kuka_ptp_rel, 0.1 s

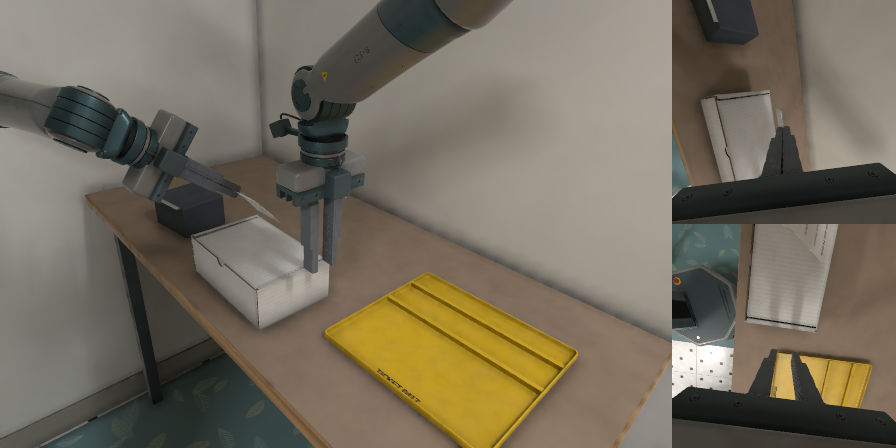R joints 93 39 -126 104 -97 56 -3, 564 -247 129, 0 0 -100, 93 -36 0, 27. L joints 57 21 -92 118 2 -81 -9, 597 -48 194, 76 -27 -59, 55 -20 81, 0. Torso joints 843. Base. Camera 33 -536 502, 80 40 -46, 46 -89 4

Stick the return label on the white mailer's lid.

L: PTP_REL {A1 -0.47, A2 -0.67, A3 -0.22, A4 -0.98, A5 -0.34, A6 0.34, A7 0.01}
L: GRIP(0.4)
